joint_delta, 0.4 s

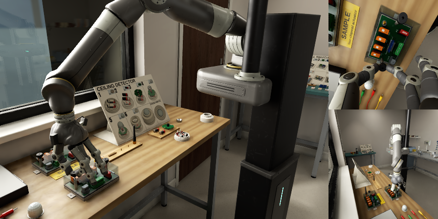R joints -70 64 0 74 -10 52 -156, 270 613 92, -5 -2 -100, -87 -49 5, 17, tips 0 -22 175, 30 95 176, 0 17 178, -30 95 176. Torso joints 963. Base. Camera -462 858 550, 71 -62 -32, -66 -75 1

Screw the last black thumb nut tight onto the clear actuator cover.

R500510501495500494503485t500516494i500500500m500475488r500500500 B500500500
